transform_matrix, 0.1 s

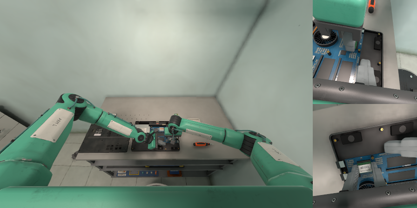R 484 -111 28, 0 0 -100, 0 100 0, 29. L 445 -52 28, 1 -76 -64, -100 -1 -1, 0. Base. Head 0 46. Camera 135 0 759, 69 0 -72, 0 -100 0
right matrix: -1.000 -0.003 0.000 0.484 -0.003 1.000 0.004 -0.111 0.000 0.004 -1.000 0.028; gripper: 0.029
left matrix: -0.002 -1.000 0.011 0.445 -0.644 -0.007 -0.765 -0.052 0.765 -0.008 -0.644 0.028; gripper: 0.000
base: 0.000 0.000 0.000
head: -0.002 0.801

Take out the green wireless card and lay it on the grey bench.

right matrix: -1.000 -0.003 0.001 0.485 -0.003 1.000 0.004 -0.111 -0.001 0.004 -1.000 0.037; gripper: 0.024
left matrix: 0.001 -1.000 0.005 0.443 -0.660 -0.005 -0.752 -0.050 0.752 -0.003 -0.660 0.015
